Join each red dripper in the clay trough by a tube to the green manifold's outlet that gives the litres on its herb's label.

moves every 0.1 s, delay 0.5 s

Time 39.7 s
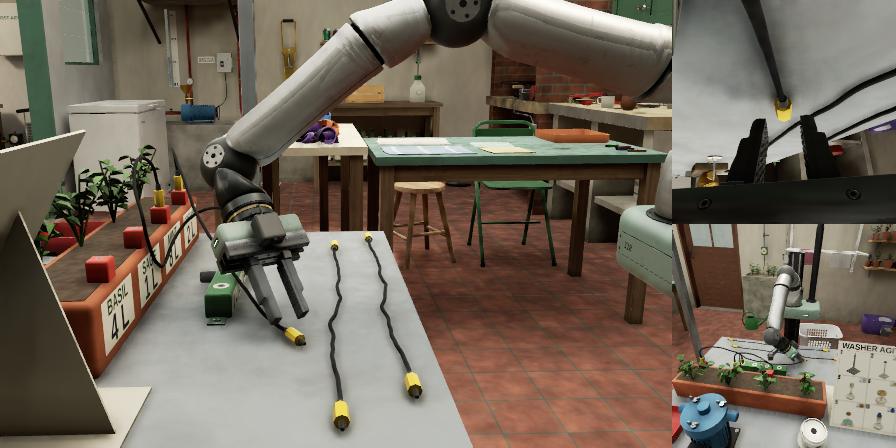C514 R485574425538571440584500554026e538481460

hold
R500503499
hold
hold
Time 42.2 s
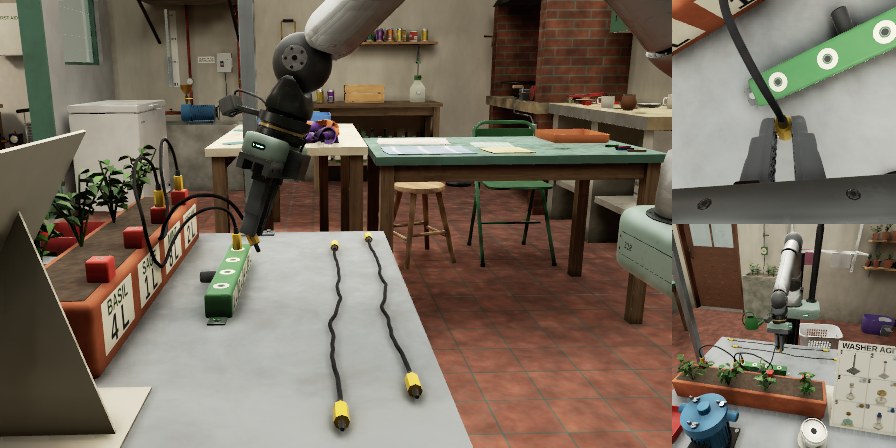C514 R470554454466594491527519595012e561444455

R487515504505494511500
R489513502
R494508500
hold
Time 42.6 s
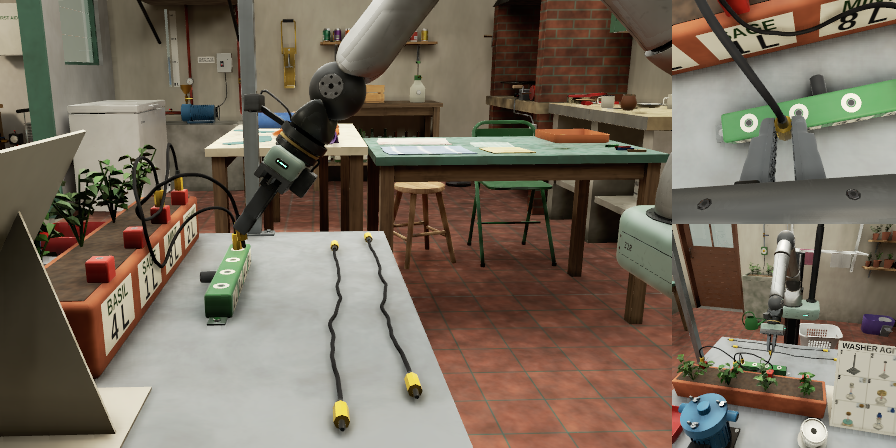C514 R465555464438579498505507600012e563442466

hold
hold
R500503500
R500506499501500501500
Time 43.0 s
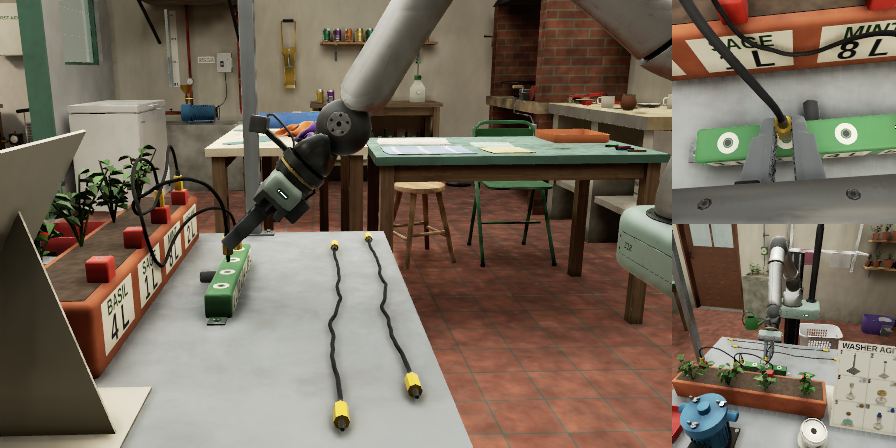C514 R460561466429570498497500600012e558449474

R500507499
R500506500500500500500
R500505501
R500506500
R501508499
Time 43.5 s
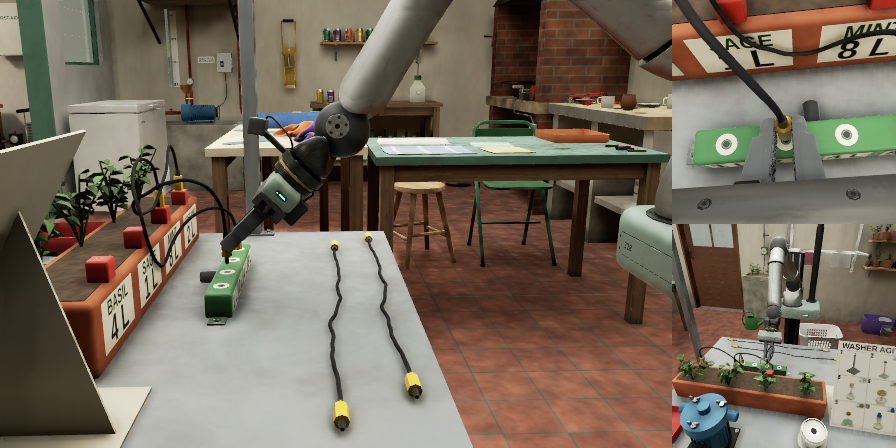C514 R460562466429570498497500600012e557449474

R501511500500500499500
R502517500500500497500
R503521500500500496500
R503525500500500495500
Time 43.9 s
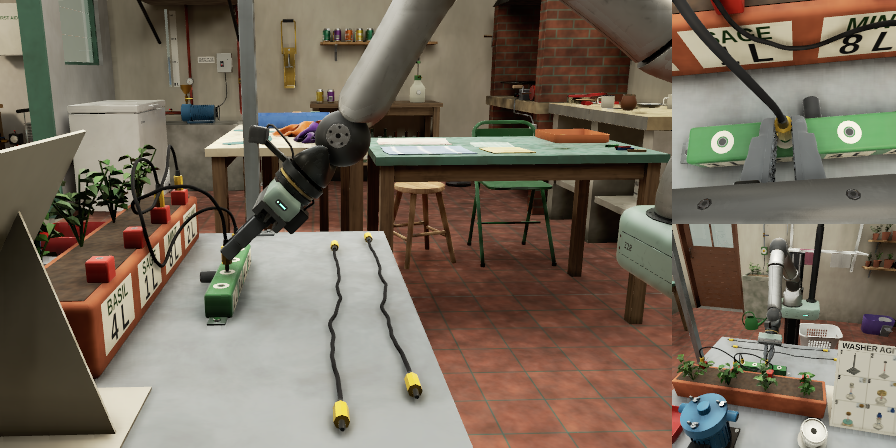C514 R459565466428570498497500600012e555451474

R504527500500500494500
R504526500
R504526500500499493500
R503517500500499494500
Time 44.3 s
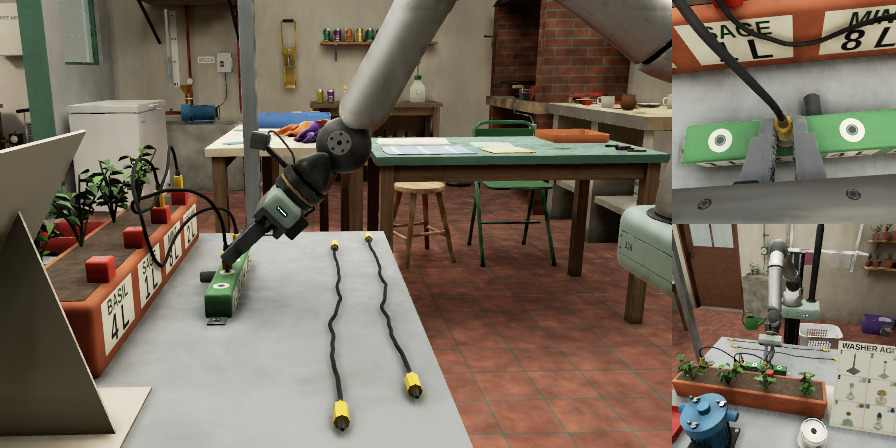C514 R459566466428569499497499600013e554453474

R501506500500500496500
R500498500500501498500
R499492500500500500500
R499491500500500501500
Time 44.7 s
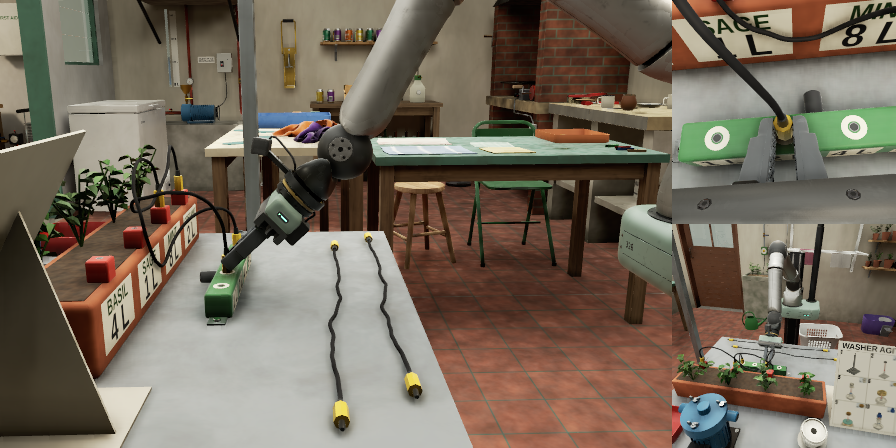C514 R459568466427568499498500600014e553454475

R499491500500500502500
hold
hold
R499492500500500503513
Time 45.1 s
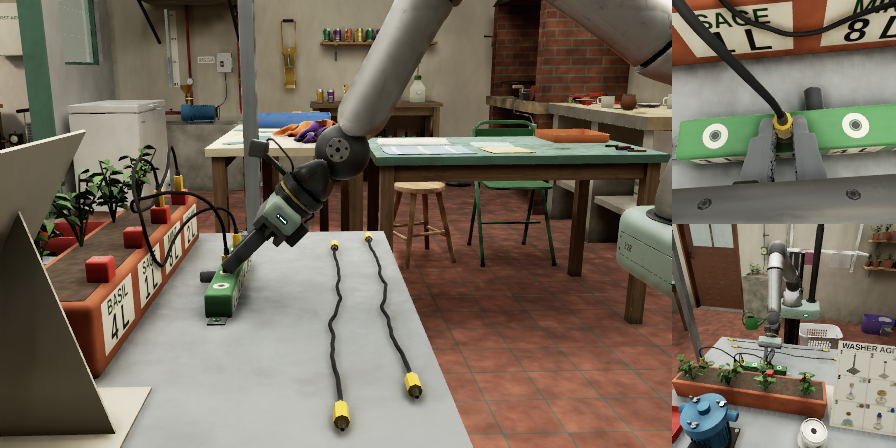C514 R460569466429570498497500600013e553454474

hold
R503501500
R503504500
R509496500
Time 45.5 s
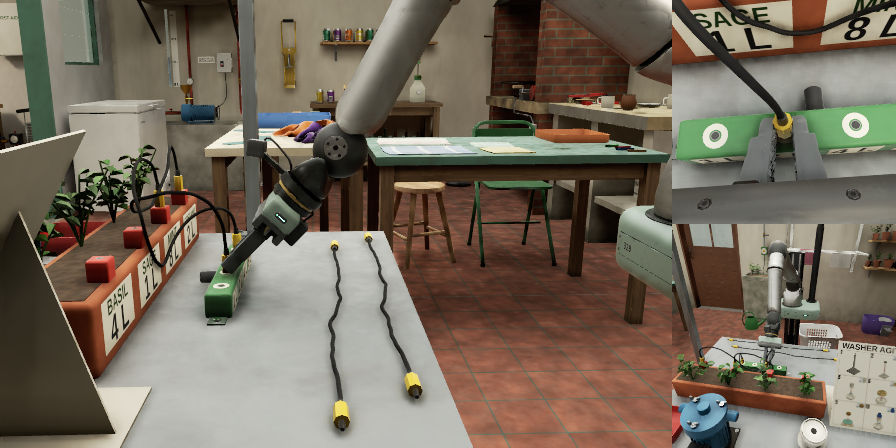C514 R459569466430571498497500600013e553454474

R515486500499501499500
R522480498495505496500
R528479494490510491500
R530483487487514487500
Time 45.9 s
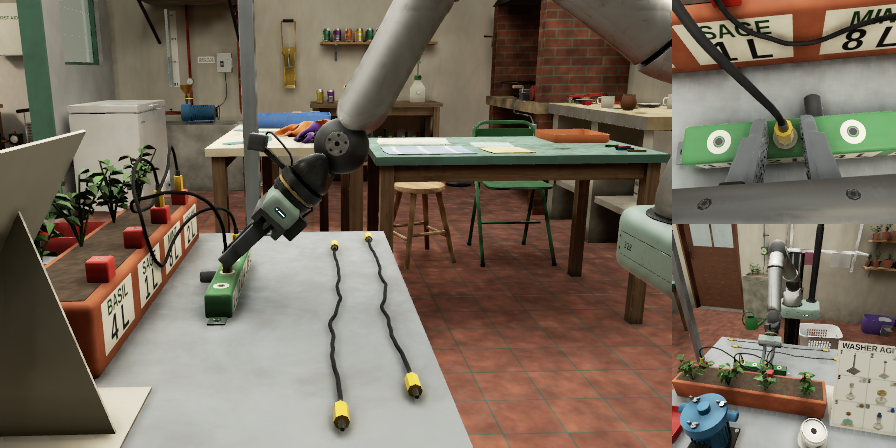C514 R459567466428569498497500600026e554453474

R529490480484516485500
R527497475483516485500
R526503473483517484500
R524506470483517484500
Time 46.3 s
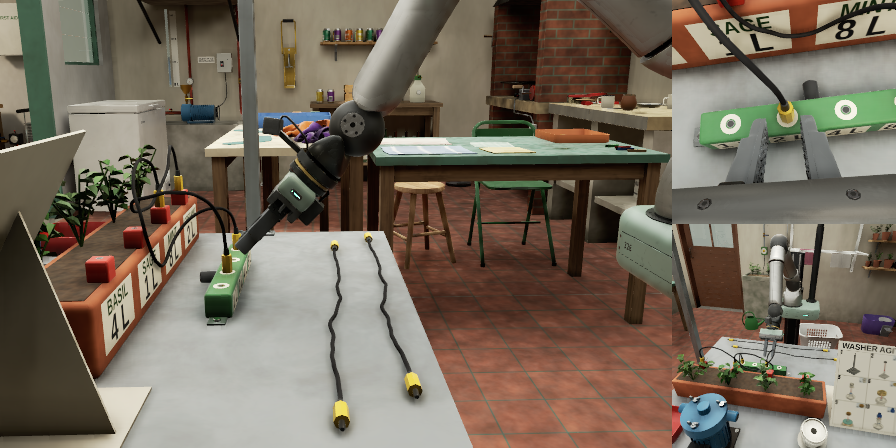C514 R467560465431572498503505600026e559447474

R523505470483516484500
R523505472483516484500
R522506471484517485500
R523506471484517485500
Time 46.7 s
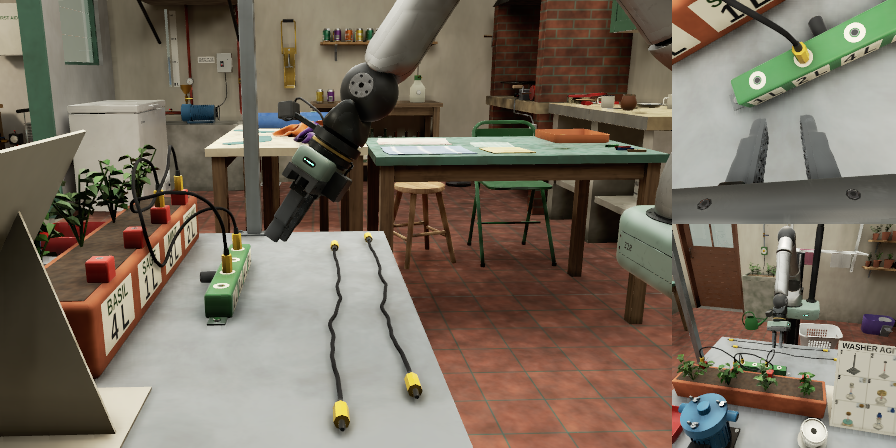C514 R480557456447585493530525592026e567438466

R523506471483516484500
R522506472483516484500
R522506473483517485500
R522505473483517485500
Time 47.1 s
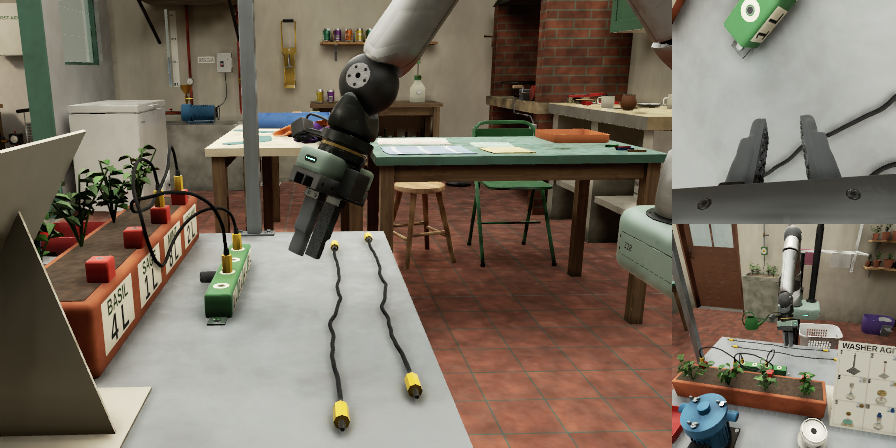C514 R490559443466592481559537572026e569436458

R522505473483516485500
R522506472483516485500
R522506473483517485500
R521506474483517485500
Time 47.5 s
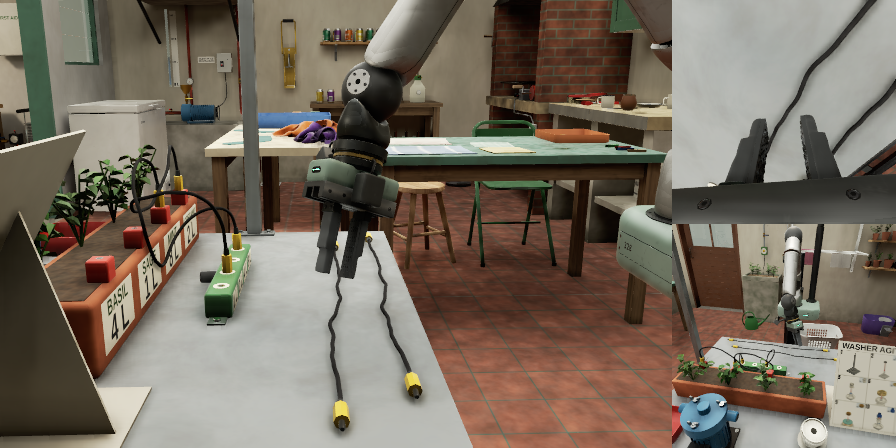C514 R500562430481592465583534544026e568437456

R521506474484515485500e490510510
R518505478488511489500e493509506
R515504482492507494500e495506504
R509502491496504497500
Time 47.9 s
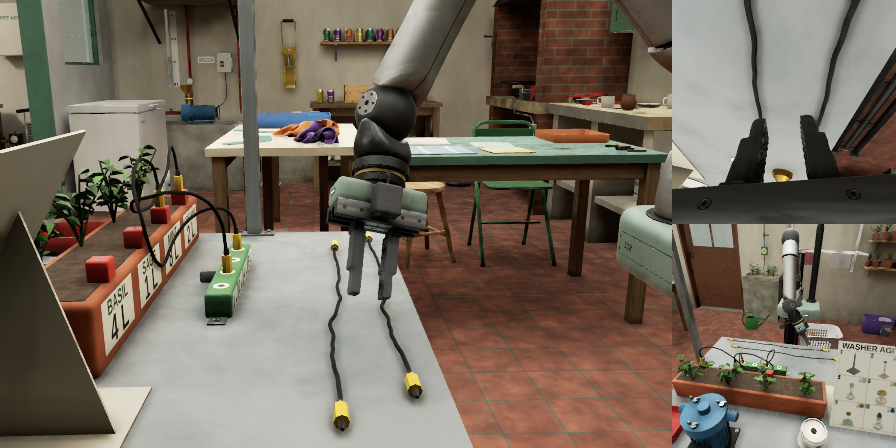C514 R510564418489583446597521513026e565439460

R503501497
hold
hold
R499503492500497500500
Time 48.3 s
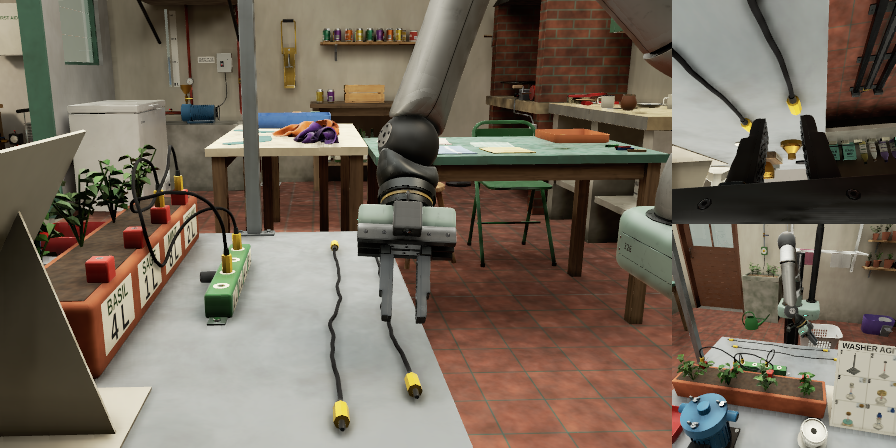C514 R518567407492572431599502490026e561443464

R498508483500495500500
R498512479500492500500
R498514479500491500500
R498516483500493500500
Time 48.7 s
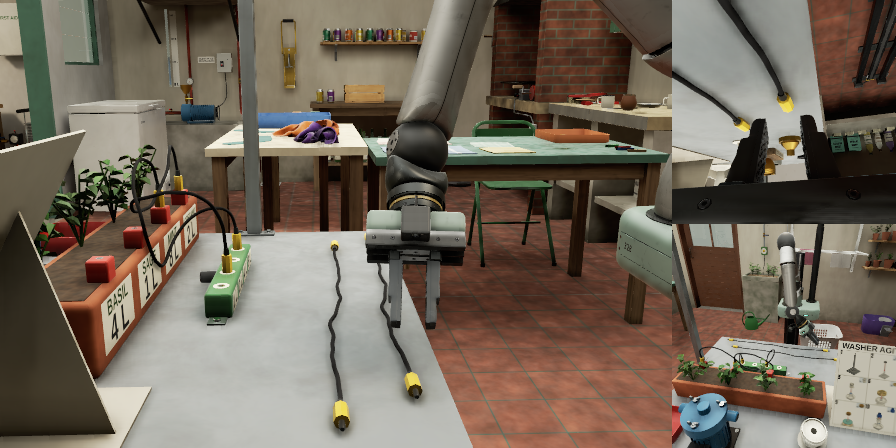C514 R520567406491571430599500488026e561444465

R499517489500495500500
R500515494
R500511497
R500505499
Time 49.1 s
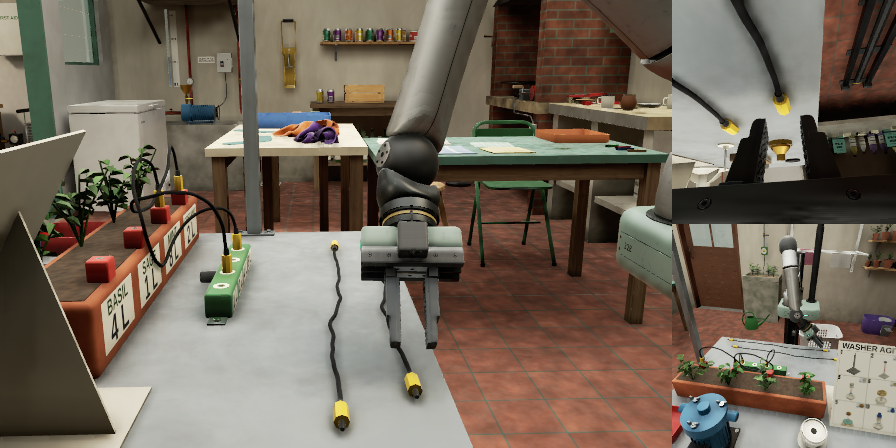C514 R519571399498571429600500497026e557448462

R499502500
hold
R499503500501500500474
hold
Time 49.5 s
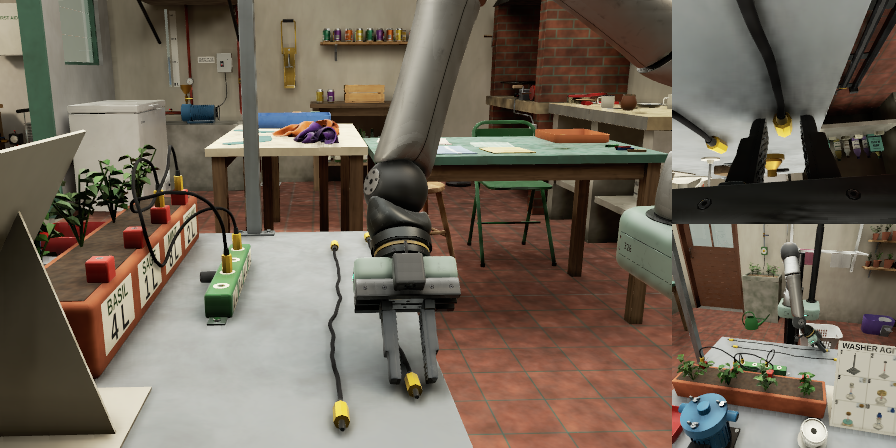C514 R519578394502571429600500503026e551455458

hold
hold
hold
hold
R497492502
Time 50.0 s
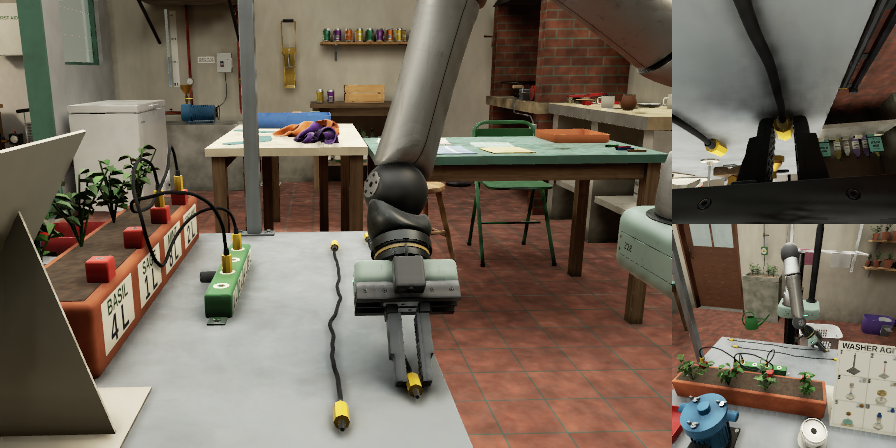C514 R519578394503571429600500504014e551456458

R493481505502500502500
R488471509505495506500
R480468514509490510500
R471471521513487513500
R465476527515485515500
R461480530516484516500
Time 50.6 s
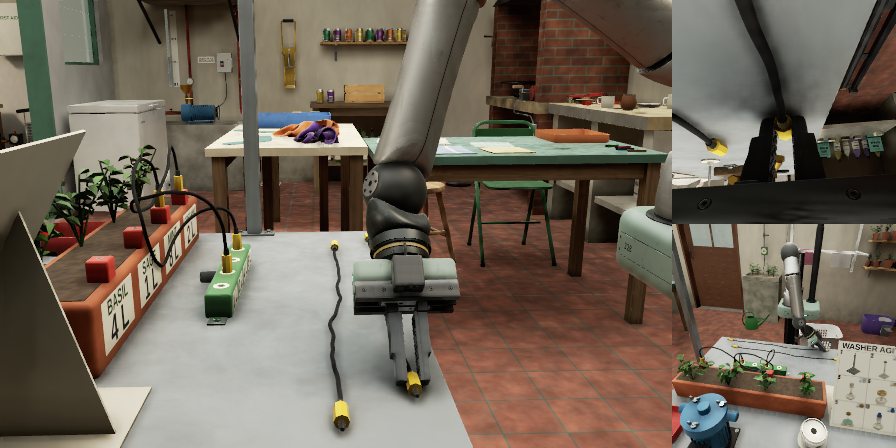C514 R518577394502571430600500503012e552455458

R458482532516483517500
R458483532516483518500
R459483531516484518500
R460482530517484518500
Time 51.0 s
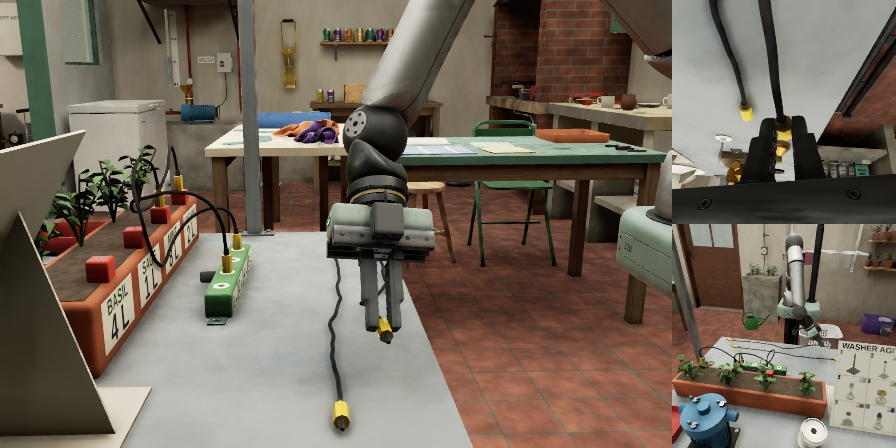C514 R509564401500580440598513517012e560444453

R460483530517483518500
R460484530516483517500
R460484531516484517500
R461486530516484518500
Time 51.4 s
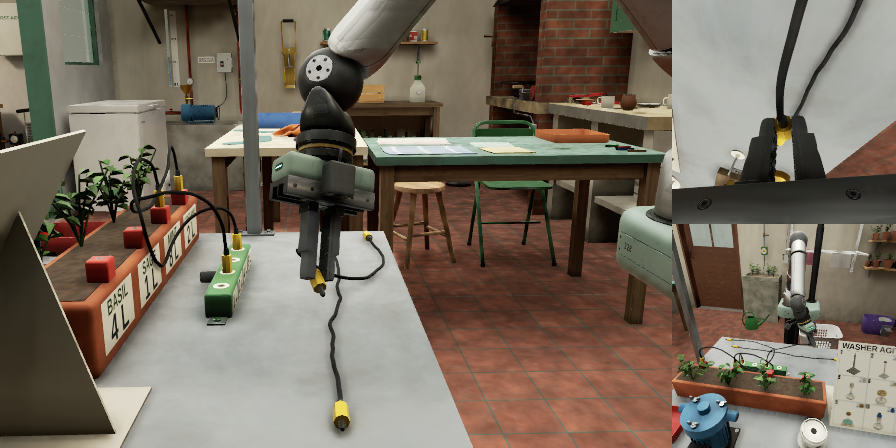C514 R491556415491591459584529546012e563442449

R462489530517484518500
R462493531517484517500
R462495530516483517500
R462499530516483518500
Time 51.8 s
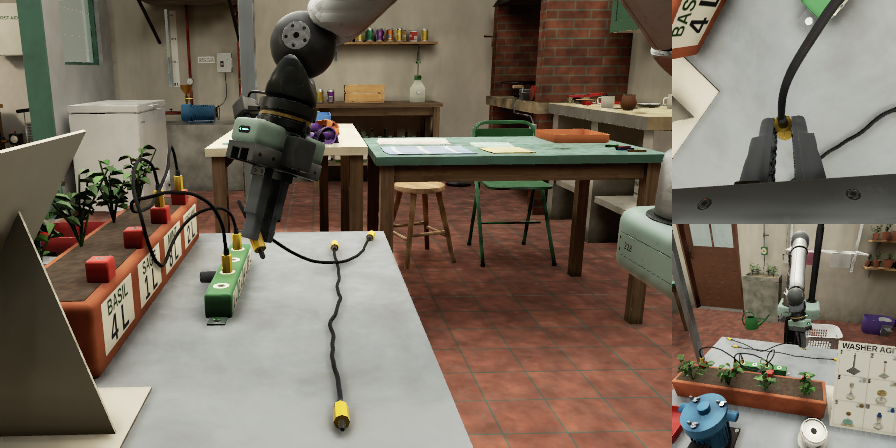C514 R473548428474594478560533573012e564442447

R463503528515484517500
R464503520513486515500
R467502512511489512500
R473502505506494507500
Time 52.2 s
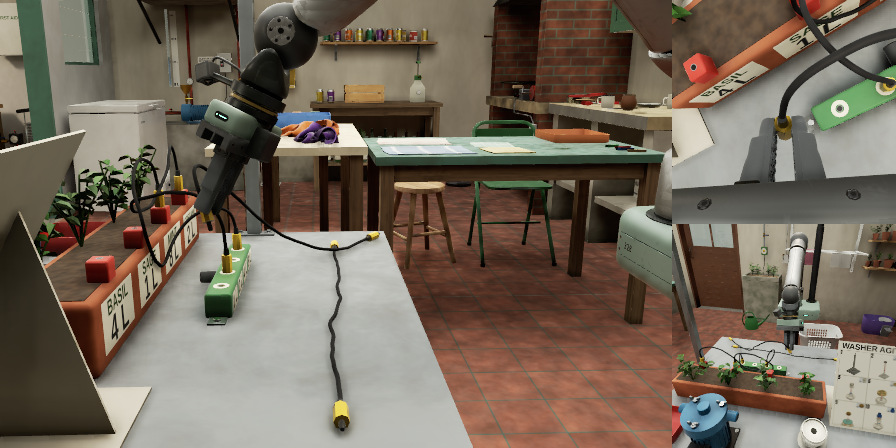C514 R456543442453588493531524592012e561444449

R480502501502498503500
R489501500
hold
hold
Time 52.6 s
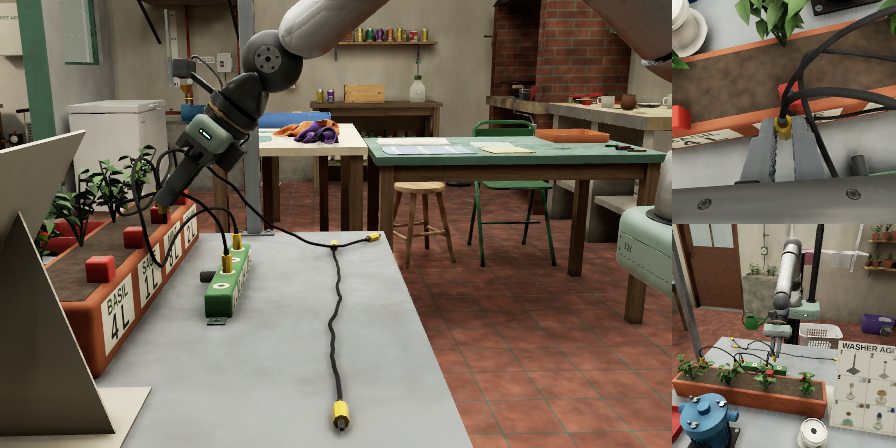C514 R440543454434575498503506600012e555450456

hold
hold
hold
R500500499
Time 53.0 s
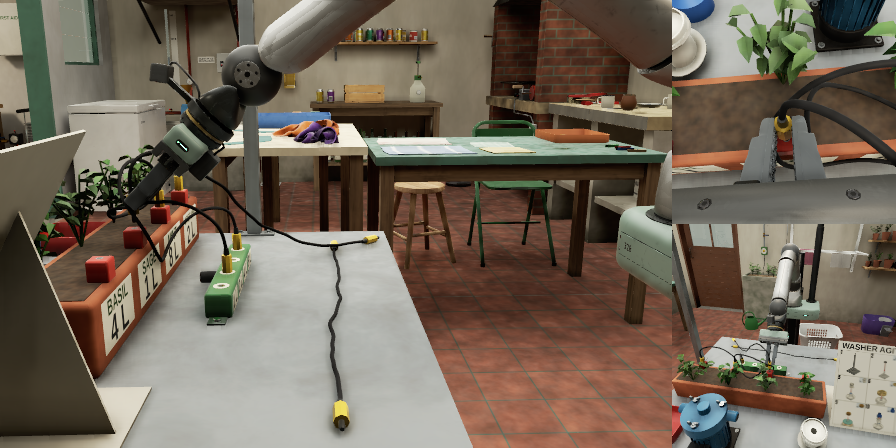C514 R431544455429571498497500600012e550456457

hold
hold
hold
R500504501
R500507501
